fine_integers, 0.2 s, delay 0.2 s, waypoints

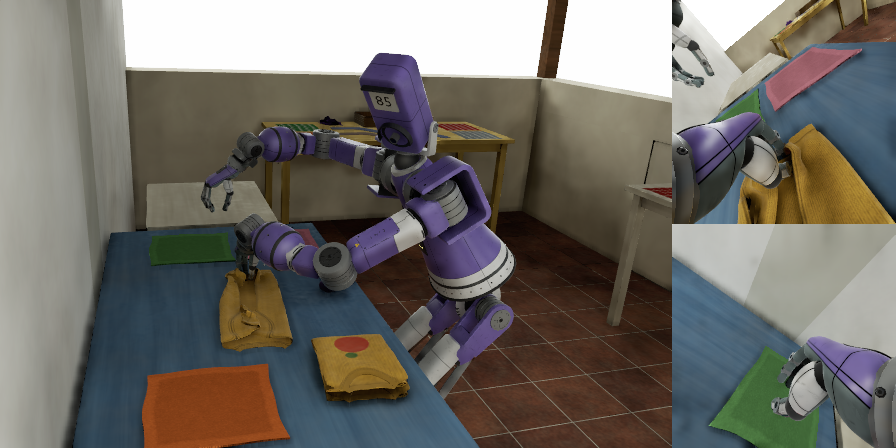R 583 -362 968, 0 0 -100, 100 -1 0, 24, tips 15 28 124, 21 66 126, 4 66 125, -13 67 122. L 512 -151 814, 0 -4 -100, 0 100 -4, 0, tips 17 -44 121, 21 -60 125, 4 -58 124, -13 -56 122. Base. Camera 746 1501 1560, -27 -91 -32, -96 27 5
58308,-36179,96807,-22293,-22117,22,2362,1505,2763,12411,2108,6617,12553,416,6633,12549,-1266,6716,12189,51168,-15127,81351,44,31383,-649,0,1704,-4435,12097,2121,-5957,12474,388,-5839,12408,-1264,-5625,12185,0,0,0

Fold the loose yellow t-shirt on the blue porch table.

58341,-36157,96817,-22292,-22116,28,2364,1537,2730,12379,2105,6596,12499,418,6641,12553,-1263,6722,12186,51181,-14729,80983,-35,31424,-546,95,1777,-5685,11531,1982,-4683,12060,425,-5230,12233,-1263,-5507,12180,-36,0,0
